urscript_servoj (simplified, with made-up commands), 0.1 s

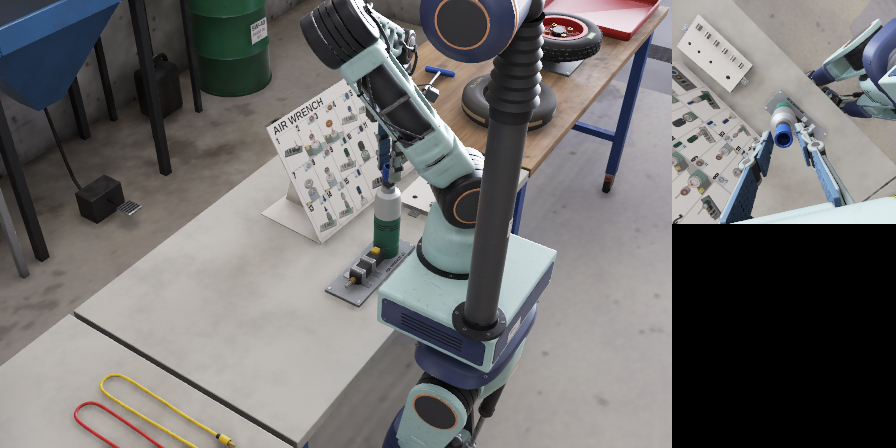R joints -44 36 -95 136 44 57 43, 282 -177 1066, 0 0 -100, -85 53 0, 39. Torso joints 447. Base. Camera -408 1020 2029, 44 -64 -63, -83 -56 -1
servoj([-0.7728, 0.6264, -1.6574, 2.3665, 0.7692, 0.9955, 0.7437])
rq_move(182)
set_torso([0.447])
set_base([0.000, 0.000, 0.0000])

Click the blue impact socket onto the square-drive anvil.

servoj([-0.7876, 0.6259, -1.6788, 2.3611, 0.7581, 1.0093, 0.7503])
rq_move(109)
